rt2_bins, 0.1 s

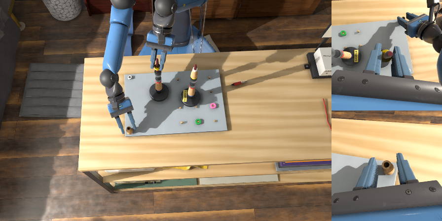R 708 -274 57, 72 25 -64, 33 -94 0, 40. L 535 -139 260, 59 -18 -79, -30 -95 0, 24. Base. Camera 1129 -135 1290, -37 2 -93, 5 100 0

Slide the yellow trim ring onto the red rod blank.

0 128 128 123 128 128 128 147 128 128 123 128 128 128 255 128 128 128
